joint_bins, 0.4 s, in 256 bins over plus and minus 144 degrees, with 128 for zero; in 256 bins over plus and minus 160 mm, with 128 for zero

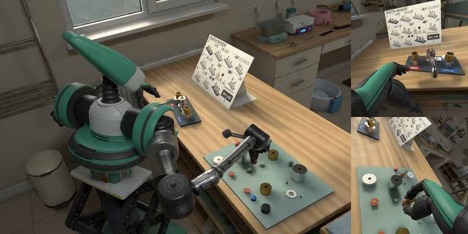R joints 103 144 -86 128 110 -61 -30, 258 -501 109, 0 0 -100, 99 17 0, 16, tips 15 30 124, 23 60 126, 7 62 125, -10 41 58, -22 41 52. L joints 27 53 -13 127 65 -66 35, 482 149 74, -6 -46 -89, -97 23 -5, 96, tips 15 12 123, 21 -106 124, 4 -106 125, -13 -107 122, -28 -104 102. Torso joints 171. Base. Camera -574 -740 927, 67 47 -58, 51 -85 -10

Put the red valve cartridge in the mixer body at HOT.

126 120 132 135 125 131 139 3 128 129 128 128 127 128 128 128 128 127 129 127 128 129 127 128 128 128 128 128 128 128 255 128 128 128 128 128 128 128 128 128 128 128 128 128 128 128 129 128 128 128
